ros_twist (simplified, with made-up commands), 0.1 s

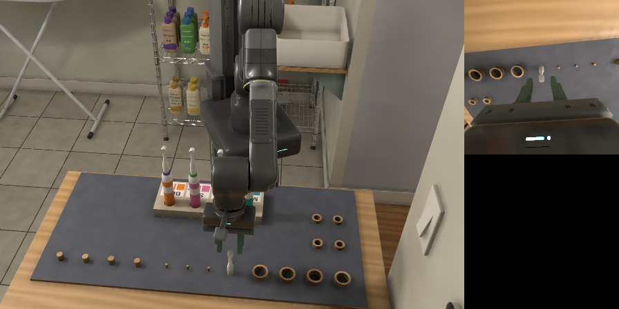R 572 -258 107, 0 0 -100, -43 -90 0, 36. Base. Camera 1273 -495 1026, -72 25 -65, 33 94 0

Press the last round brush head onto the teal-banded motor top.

twist: {linear: {x: -0.008, y: 0.009, z: -0.126}, angular: {x: 0.00, y: 0.00, z: 0.00}}
gripper: {position: 0.036}
cmd_vel: {linear: {x: 0.000, y: 0.000}, angular: {z: 0.00}}
